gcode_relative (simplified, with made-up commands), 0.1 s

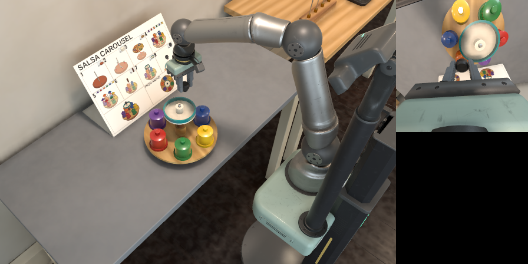R 513 111 229, 0 0 -100, 14 99 0, 30. Base. Camera -180 816 1203, 42 -47 -78, -74 -67 0

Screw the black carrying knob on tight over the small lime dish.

G91 G1 X-6.6 Y14.3 Z6.5 A-0.1 B-0.1 C2.6 S18.4
